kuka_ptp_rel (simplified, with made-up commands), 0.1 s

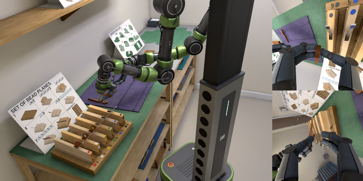R joints -59 21 66 108 -39 75, 318 446 228, -11 85 -51, 3 -51 -86, 19, tips 0 -19 145, 12 18 146, -12 18 146. L joints 75 0 122 1 -102 -148, 218 545 213, 27 -35 -90, -17 90 -40, 5, tips 0 12 128, 12 -10 130, -12 -10 130. Torso joints 830. Base. Camera -782 1037 972, 69 -47 -55, -60 -80 -8

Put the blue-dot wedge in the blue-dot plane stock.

R: PTP_REL {A1 2.17, A2 -0.53, A3 1.87, A4 -6.55, A5 -3.56, A6 4.97}
R: GRIP(16.9)
L: PTP_REL {A1 -0.80, A2 2.10, A3 -1.68, A4 -6.49, A5 -0.85, A6 -2.15}
L: GRIP(0.0)
